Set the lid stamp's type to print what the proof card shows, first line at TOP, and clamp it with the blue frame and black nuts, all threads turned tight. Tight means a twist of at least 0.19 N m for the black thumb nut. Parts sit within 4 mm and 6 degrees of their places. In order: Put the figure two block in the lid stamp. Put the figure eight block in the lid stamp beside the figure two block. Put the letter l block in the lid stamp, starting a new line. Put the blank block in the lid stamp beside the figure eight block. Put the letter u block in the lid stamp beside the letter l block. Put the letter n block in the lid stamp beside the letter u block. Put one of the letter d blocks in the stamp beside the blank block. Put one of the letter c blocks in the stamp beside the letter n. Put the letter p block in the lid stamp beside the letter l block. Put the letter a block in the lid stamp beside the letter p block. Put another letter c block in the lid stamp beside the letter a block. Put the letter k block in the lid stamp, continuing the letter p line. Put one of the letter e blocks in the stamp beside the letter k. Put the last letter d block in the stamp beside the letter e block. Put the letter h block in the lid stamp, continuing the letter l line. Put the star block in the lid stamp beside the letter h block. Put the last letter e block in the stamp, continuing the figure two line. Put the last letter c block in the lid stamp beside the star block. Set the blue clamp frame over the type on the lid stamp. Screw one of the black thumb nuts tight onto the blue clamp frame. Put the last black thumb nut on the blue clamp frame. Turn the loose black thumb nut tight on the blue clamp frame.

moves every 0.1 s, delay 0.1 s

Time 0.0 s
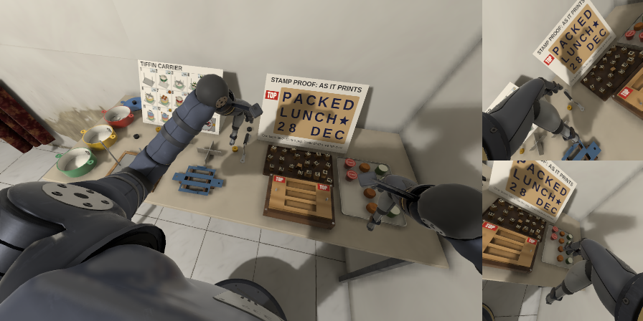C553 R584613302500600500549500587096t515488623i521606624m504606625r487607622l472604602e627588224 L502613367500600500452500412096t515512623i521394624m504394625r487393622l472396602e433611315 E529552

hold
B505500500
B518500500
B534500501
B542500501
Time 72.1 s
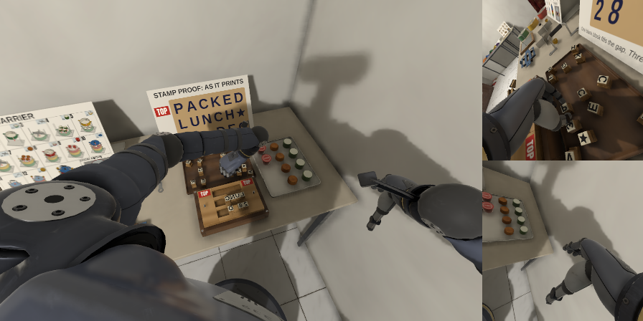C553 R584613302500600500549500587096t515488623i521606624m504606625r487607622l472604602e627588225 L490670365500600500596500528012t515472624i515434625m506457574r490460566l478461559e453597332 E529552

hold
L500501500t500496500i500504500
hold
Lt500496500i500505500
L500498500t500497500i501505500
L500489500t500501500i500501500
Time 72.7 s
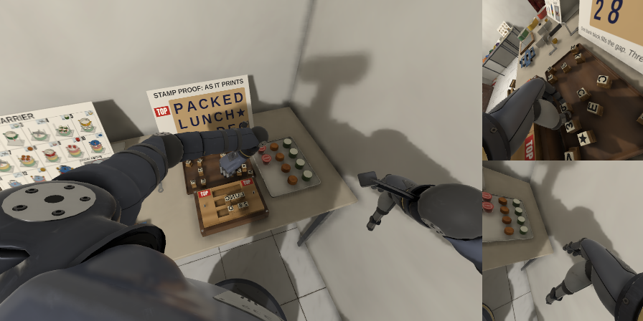C553 R584613302500600500549500587096t515488623i521606624m504606625r487607622l472604602e627588225 L490671365500600500596500528007t515469624i515437626m506457574r490460566l478461559e453597331 E529552

L500479499500502500500t500496499i500504499m500500499r500500499
L498467495500513500500t501491497i501508497m500500497r500500497l501500498
L497461490500526500500t501488496i502510496e473479509
L495468486500535500500t501489497m500500497r500500497l501500497e471477508
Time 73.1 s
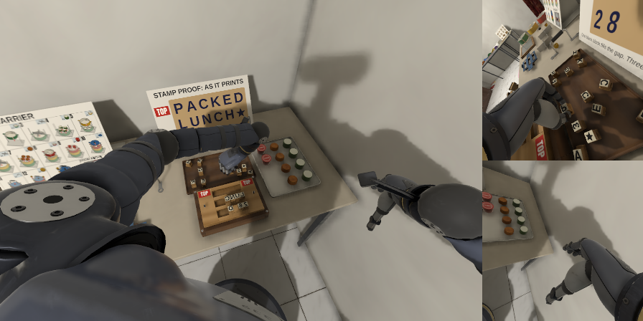C553 R584613302500600500549500587096t515488623i521606624m504606625r487607622l472604602e627588224 L490662364500600500598500520006t515468624i515439625m506456573r490460565l479461559e448594333 E529552

L495479484500540500500i502510497m500500497r500500497e472481504
L495488484500542500500m500500497l501500498e472485501
L495492484499542500500m500500497r500500497l500500498e472485499
L495494484499542500500i501511497m500500497l500500498e471485497
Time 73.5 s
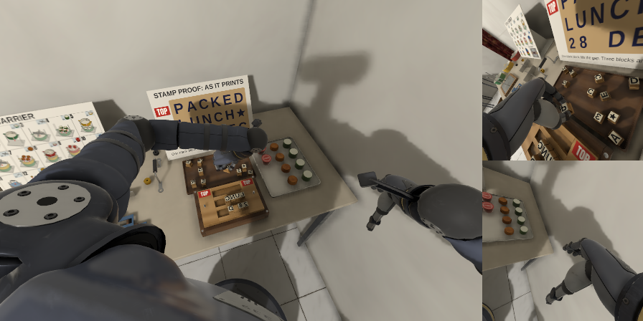C553 R584613302500600500549500587096t515488623i521606624m504606625r487607622l472604602e627588225 L488652358500600501593500464005t515467624i517439625m506456569r490460561l479461556e436586335 E529552

L496495483500542500500e470483496
L495496483500542500500m500500497r500499497l500499498
L495497484500541500500
L495498484500541500500t501489497m500500497l500499498
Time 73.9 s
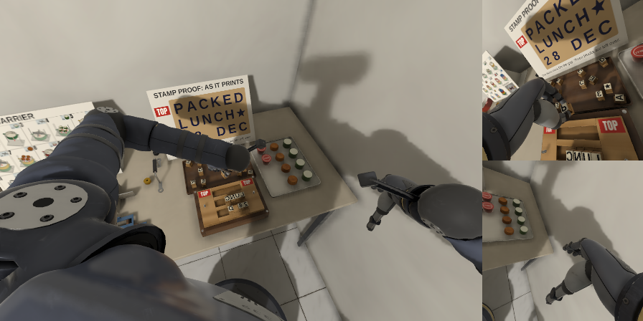C553 R584613302500600500549500587096t515488623i521606624m504606625r487607622l472604602e627588224 L486650351500600500554500416005t515468624i516440625m506456566r490460559l479460553e423579333 E529552

L495499484500542500500
L495499484500542499500m500499498r500499499l500499499
L495500484500542499500e466477480
L495500484500542500500
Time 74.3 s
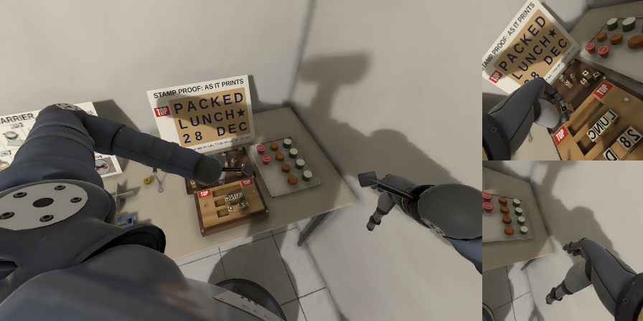C553 R584613302500600500549500587096t515488623i521606624m504606625r487607622l472604602e627588224 L484649344500600500495500400005t515468624i516440625m506456563r490459557l478459552e407572326 E529552

L495500484500542500500r499498499
L495500484499542500500
L495500486499541499500
L495500488500537499500
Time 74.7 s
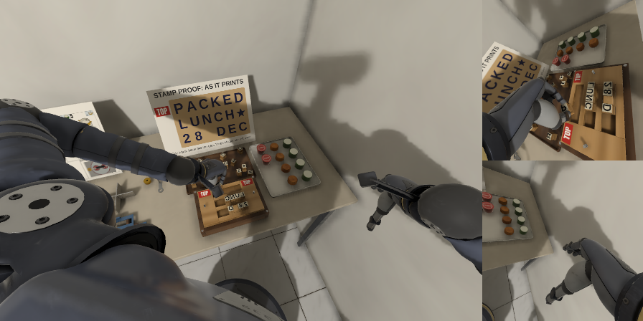C553 R584613302500600500549500587096t515488623i521606624m504606625r487607622l472604602e627588224 L482649336499600500437499423005t515468624i516440625m506455563r490458556l478458551e395563317 E529552

L496500489500532499500
L497500490499529500500
L497500492500526500500
L497500492500525500500
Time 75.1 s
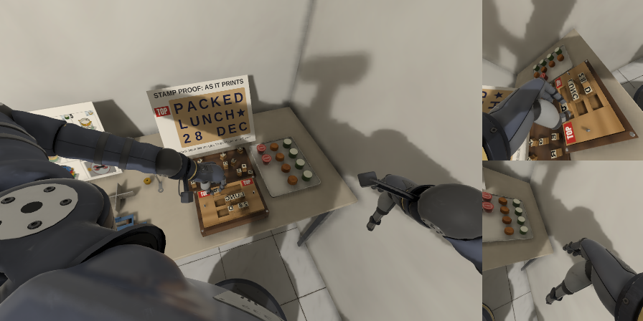C553 R584613302500600500549500587096t515488623i521606624m504606625r487607622l472604602e627588225 L480649331500600499407499463005t515468624i516440625m506455563r490457556l478458551e391559312 E529552

L497501491500524500500
L498500491500525500500e504496507
L497500490500527500500
L497500490500528500500
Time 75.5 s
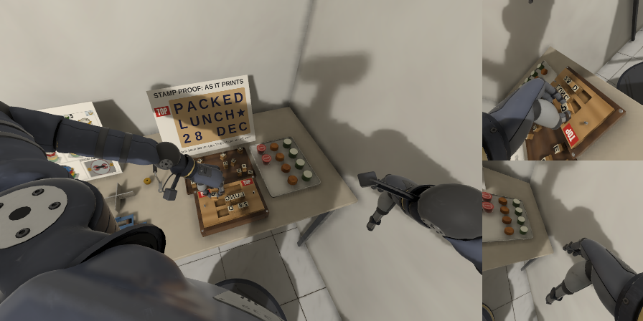C553 R584613302500600500549500587096t515488623i521606624m504606625r487607622l472604602e627588225 L479649327500600500400500498005t515468624i516440625m506455563r490457556l478458551e391557313 E529552

L497501488500531500500e507505507
L497500485500537500500
L496500483499541499500
L496500484500542499500
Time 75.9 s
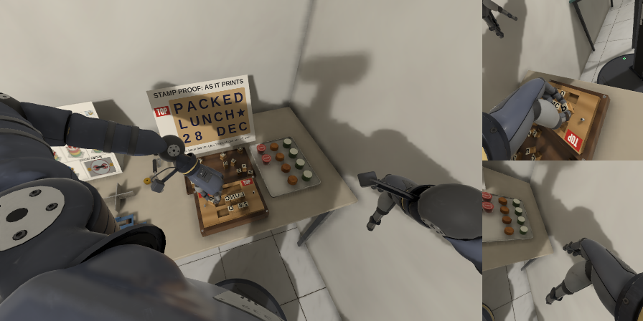C553 R584613302500600500549500587096t515488623i521606624m504606625r487607622l472604602e627588225 L478649322500600500410499543005t515468624i516440625m506455563r490457556l478458551e394558317 E529552

L496501484500543500500t502489497
L495502484500543501500
L496507487500534500500
L498515493500519500500e518507513
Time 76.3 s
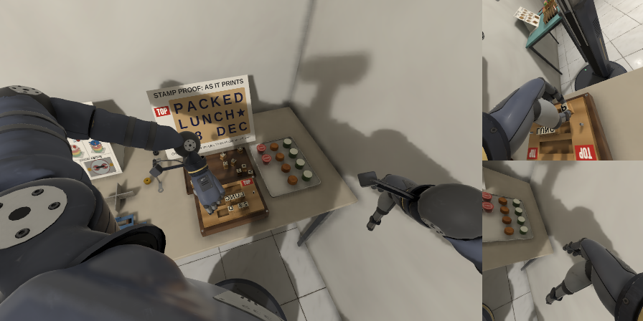C553 R584613302500600500549500587096t515488623i521606624m504606625r487607622l472604602e627588224 L476650315500600500453500588005t516468624i516439625m506455563r490457556l478458551e402561324 E529552

L499516497500508501500e514504510
hold
L500502500500500500500
hold
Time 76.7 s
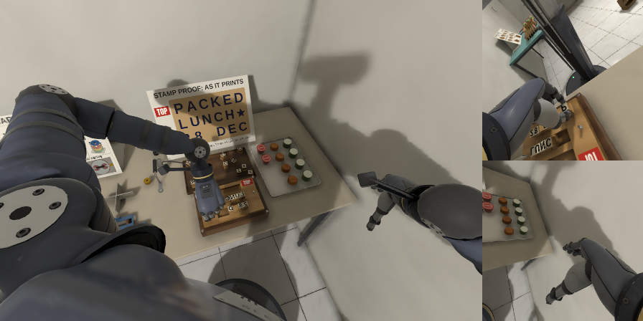C553 R584613302500600500549500587096t515488623i521606624m504606625r487607622l472604602e627588224 L475655313500600500470500596005t516467624i516439625m506455563r490457556l478458551e408563328 E529552

hold
L500501500
L500503500
L500505500
L500505500
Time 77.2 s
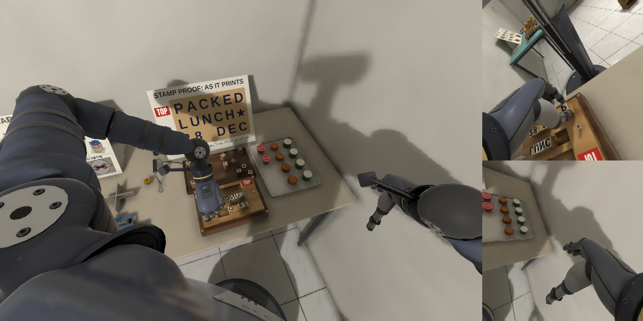C553 R584613302500600500549500587096t515488623i521606624m504606625r487607622l472604602e627588224 L475656313500600500470500595005t516467624i516439625m506455563r490457556l478458551e408563328 E529552

L500504500
hold
hold
Lt501492498i500508497
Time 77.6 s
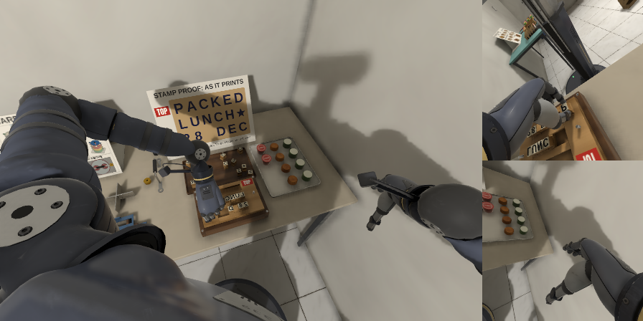C553 R584613302500600500549500587096t515488623i521606624m504606625r487607622l472604602e627588225 L475657313500600500470500595005t516468624i516440625m506455563r490457556l478458551e408564329 E529552

Lt500497499i500503499
L500500500t500501500i500499500
Lt500502500i500498500
Lt500503500i500497500
Lt500504500i500496500
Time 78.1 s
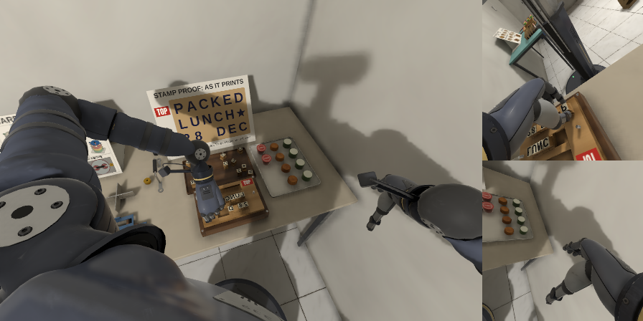C553 R584613302500600500549500587096t515488623i521606624m504606625r487607622l472604602e627588224 L475657313500600500470500595008t516469624i516438625m506455563r490457556l478458551e408564329 E529552

Lt500503500i500496500m500500501
Lm500500502r500501502l500500503
Lm500502507r500502506l500501504
L500499500t499501500m500501508r500501505
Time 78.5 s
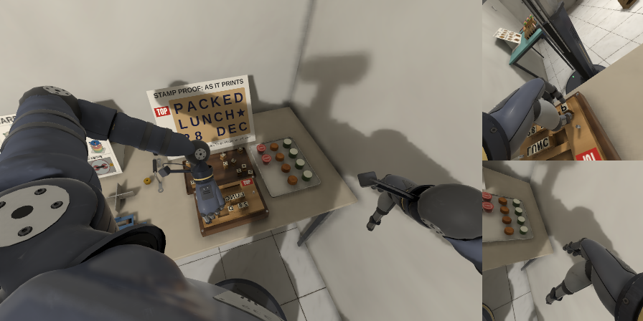C553 R584613302500600500549500587096t515488623i521606624m504606625r487607622l472604602e627588224 L475657313500600500470500595013t516473624i516434625m506455563r490458556l478458552e408564329 E529552

L500498500m500502505r501503504l501502505
L500497500i499500500m500501504r501502503l501502503
L500496500m500500502r500501503l501501503
L500491500m500500502
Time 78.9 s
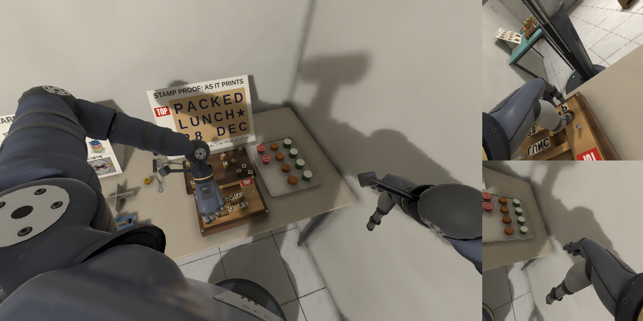C553 R584613302500600500549500587096t515488623i521606624m504606625r487607622l472604602e627588224 L475657313500600500470500595013t515474624i516433625m506458571r490461562l478461557e408564328 E529552

L500485500m500499502r500500502l500500502
L500484499r500500502
L500486499r500499501
L500492500r500499501
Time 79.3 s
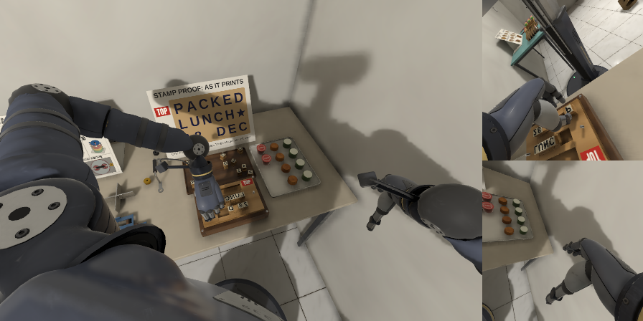C553 R584613302500600500549500587096t515488623i521606624m504606625r487607622l472604602e627588224 L475651313500600500470500595014t515474624i515433625m506457573r490461565l478461560e406562327 E529552

hold
hold
L500500500
L500499501t501496499i501505499r500500499l501500499
L500499501500499500500t500499500i500501500r499500500l501500500
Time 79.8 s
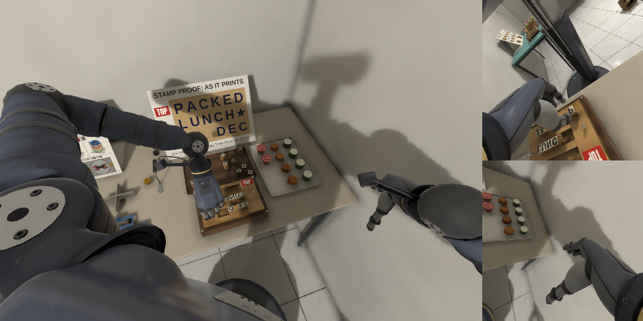C553 R584613302500600500549500587096t515488623i521606624m504606625r487607622l472604602e627588224 L475649313500600500470500595014t515474624i515433625m506457574r490460566l478461560e405561327 E529552

Lt500497499i500504499l500500499
Lt500494499i500506498m500500498r500499498l500500498
Lt500501501i500499501m500500501r500500501l501500500
L500501499t500500501i500501500m500500501r501500500l501500500
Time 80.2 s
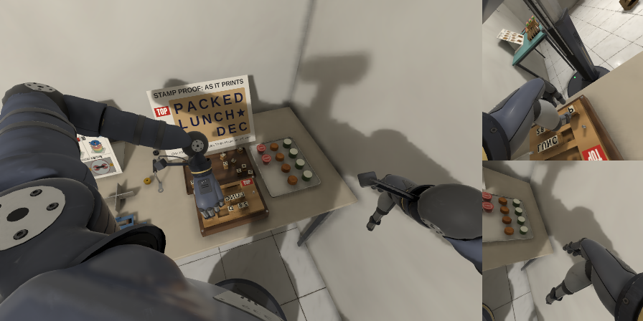C553 R584613302500600500549500587096t515488623i521606624m504606625r487607622l472604602e627588224 L475649314500600500469500595008t515470623i515437624m506457573r490460565l478461559e405561327 E529552

L500508499t500504501i500496501r500500501l500500501
L500515499500501500500
L500517500
L500514500
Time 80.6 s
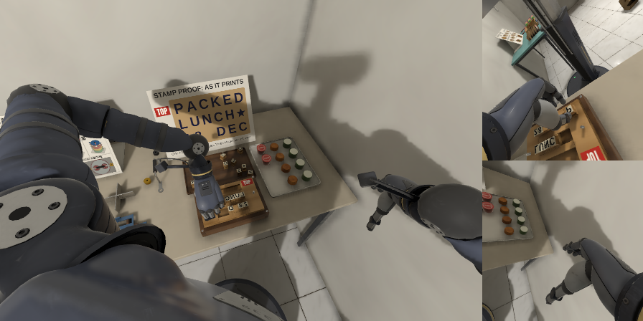C553 R584613302500600500549500587096t515488623i521606624m504606625r487607622l472604602e627588225 L475652313500600500469500595011t515472624i516435625m507457574r490460566l479461559e406562327 E529552

L500508500
L500504500
hold
hold
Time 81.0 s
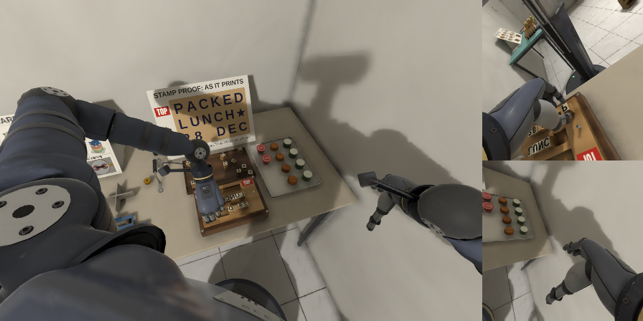C553 R584613302500600500549500587096t515488623i521606624m504606625r487607622l472604602e627588224 L475657313500600500470500595012t515472624i516435625m507457574r490460566l479461559e408564328 E529552

hold
L500500500t500495500i500504500
L500501500
Lt500495500i500504500
L500498500t500496500i500504500
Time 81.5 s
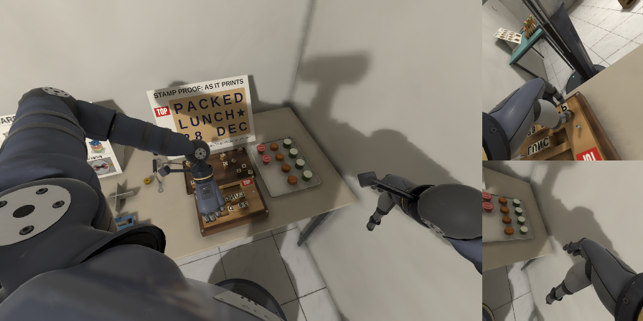C553 R584613302500600500549500587096t515488623i521606624m504606625r487607622l472604602e627588224 L475657313500600500470500595007t515469624i516437625m507457574r490460566l479461559e408564328 E529552

L500491500t500498499i500503499
L501484502t500493498i501507498m500500498r500500498l500500498
L510480512499500499500t501489496i502511496m500500497r500500497l501500497e504492504
L521480525497500499500m500500497e516495512
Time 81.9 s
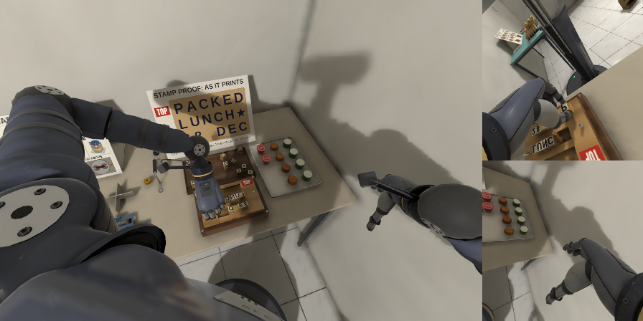C553 R584613302500600500549500587096t515488623i521606624m504606625r487607622l472604602e627588224 L476652314500600500470500595005t515468624i516439625m507457573r490460565l478461558e407563328 E529552

L529488536496500499500t501489497m500500497r500500497l501499497e529499519
L534496542495500499500m500500497r500500497e537506521
L536500544495500499500m500500497l500499498e542511520
L534503541496500499500m500500497r500500497l500500498e543513517
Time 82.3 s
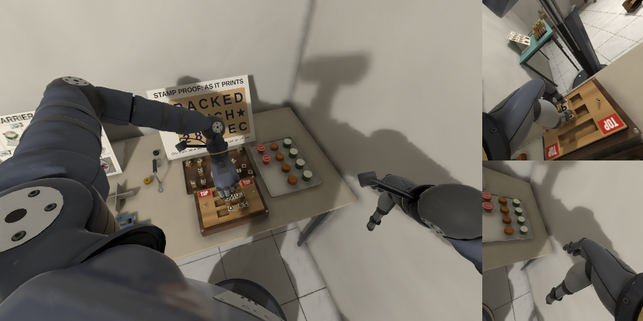C553 R584613302500600500549500587096t515488623i521606624m504606625r487607622l472604602e627588224 L488648330502600493470507595005t515467624i516439625m507457569r490460561l479460555e417562334 E529552

L527507533497500498500e536510512
L518510524498500499500m500500497r500499497l500499498
L509507513
Lm500500497l500499498
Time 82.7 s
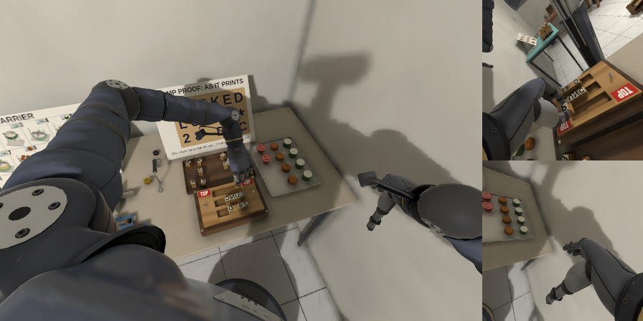C553 R584613302500600500549500587096t515488623i521606624m504606625r487607622l472604602e627588224 L499651343503599488470512595005t515467624i516439625m507456566r490459558l479459553e433567340 E529552

Lm500499498r500499499
hold
hold
Lm500499499r499499499l500499500
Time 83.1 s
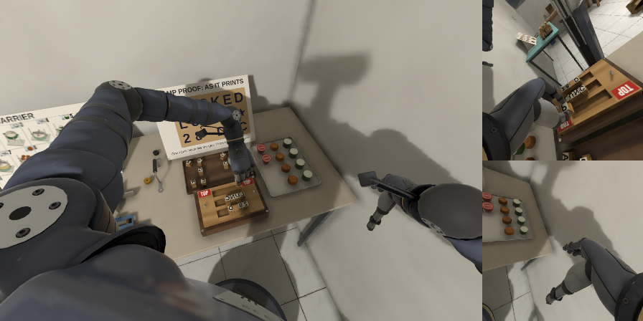C553 R584613302500600500549500587096t515488623i521606624m504606625r487607622l472604602e627588225 L499651343504599489470512595005t515467624i516439625m507456564r490458557l478459551e434568341 E529552

L501503500
L501509500500499500500
L500514499499498500500
L500514500
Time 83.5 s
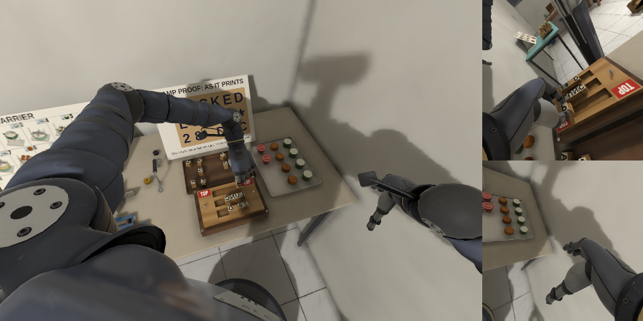C553 R584613302500600500549500587096t515488623i521606624m504606625r487607622l472604602e627588225 L499653343503599489469512594005t515467624i516439625m507455563r490457556l478458551e435569340 E529552

L500510501
L500505502
L500503500502500500500
L500504498505500501500
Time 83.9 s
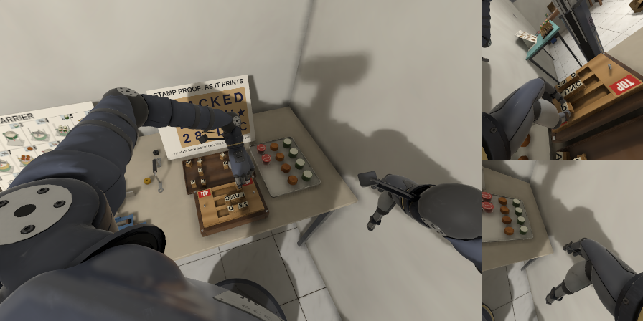C553 R584613302500600500549500587096t515488623i521606624m504606625r487607622l472604602e627588224 L499657343504599488468512594005t515467624i516439625m507455563r490457556l478458551e436572340 E529552

L501505497508500502500
L502505497508500503500
L502503498506500502500
hold
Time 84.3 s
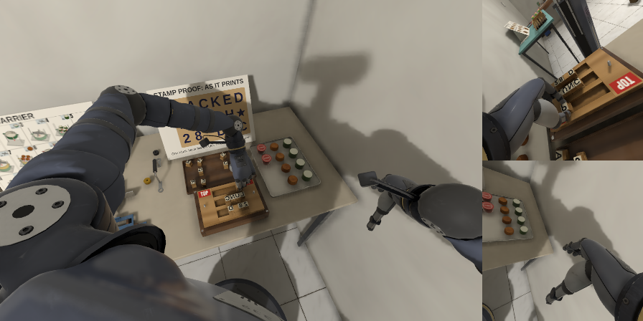C553 R584613302500600500549500587096t515488623i521606624m504606625r487607622l472604602e627588225 L500659343500600498468502595005t515467624i516439625m507455563r490457556l478458551e435571340 E529552

hold
L500501500
hold
L500500500t501495499i501505499
Lt499500500i500500501
L500499500t500501500i500498500
Lt500503500i500498500
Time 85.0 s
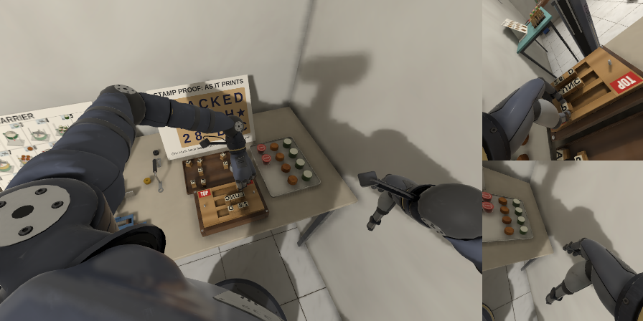C553 R584613302500600500549500587096t515488623i521606624m504606625r487607622l472604602e627588225 L500659343500600500468500595007t515468624i516438626m507455563r490457556l478458551e435570340 E529552

L500498500i500498499
hold
L500492500t500501500m500501504r500501502l501502502
L500481499t500501500i499499500m500502507r500502506l500501503e495487501
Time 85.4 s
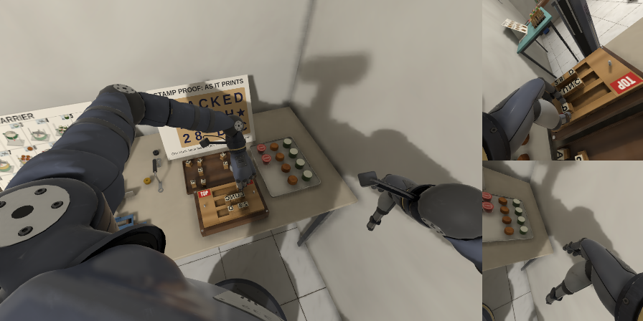C553 R584613302500600500549500587096t515488623i521606624m504606625r487607622l472604602e627588225 L500659343500600500468500595010t515471624i516436625m507455563r490458556l478458551e435570340 E529552

L507471497503493499500m500502507l501502505e490481501
L520467493506481498500t500501500i499499500m499500506l500501503e485480499
L533475494509470498500m499500505r500500502e489483499
L545492499511464499500m500500502r500500502l500500502e508487504
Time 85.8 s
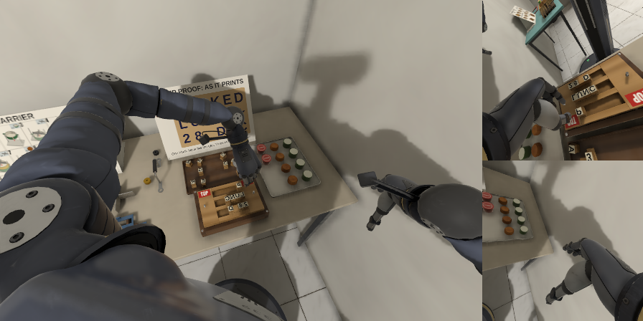C553 R584613302500600500549500587096t515488623i521606624m504606625r487607622l472604602e627588224 L506647341501600506451495587011t515472624i515435625m506457571r490460562l478460556e431563340 E529552

L544507509509462499500m500500502e517492506
L533513521506462496500r500500502e514498504
L513513533503462493500r500500502l501500502e500499500
L489510541501463491500e482499495
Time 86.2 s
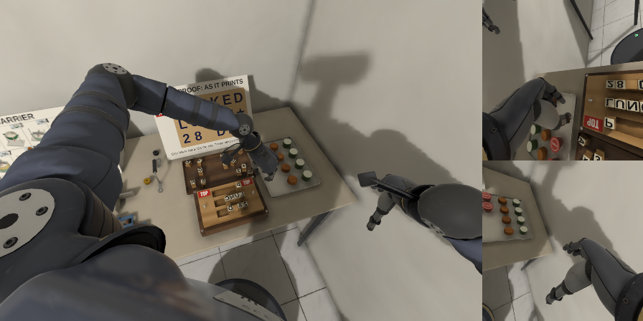C553 R584613302500600500549500587096t515488623i521606624m504606625r487607622l472604602e626588224 L521649348497598517412489547011t515472624i515434625m506457574r490460564l478460558e434560342 E529552

L475511542500465491500e476498493
L474516535501469493500r500500501l500501501e481507493
L483522523501477496500e490514495
L492528512500487499500e499520497
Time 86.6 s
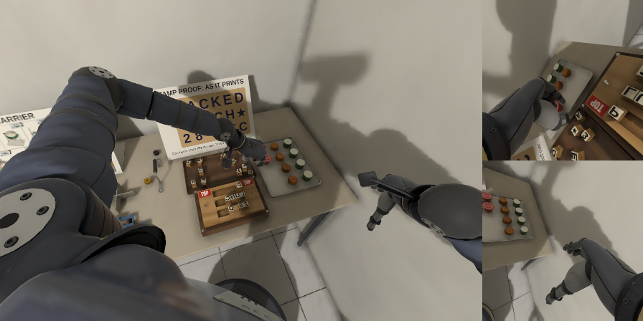C553 R584613302500600500549500587096t515488623i521606624m504606625r487607622l472604602e627588224 L513655363500599517400500501011t515472624i515434625m506457574r490460566l478461559e428560340 E529552

L498525505500495500500e504516499
Le504509500
L499503500
L499500500
